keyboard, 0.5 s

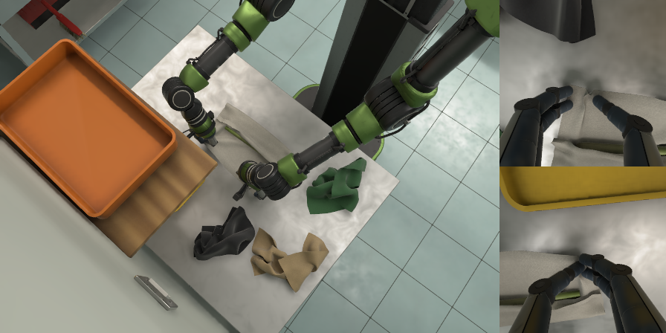R -145 1278 470, -2 100 2, -75 -2 66, 0, tips 0 -6 145, 12 3 146, -12 4 147. L 4 1303 324, 1 100 -2, -75 2 66, 28, tips 0 23 146, 12 -22 147, -12 -21 147. Base. Camera 2141, 0 96 28, 100 0 0

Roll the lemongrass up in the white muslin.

L> a3 w3 x18 thumb 0 -6 0 index 0 7 0 middle 0 8 0
